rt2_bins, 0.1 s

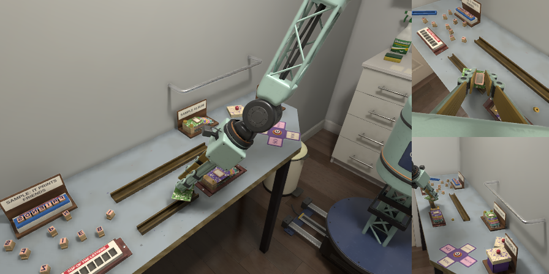R 858 -494 91, 40 -48 -78, -79 -61 -3, 27. Camera 1249 4 726, -56 -58 -59, -72 69 1

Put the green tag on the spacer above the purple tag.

0 117 129 129 128 129 115 217
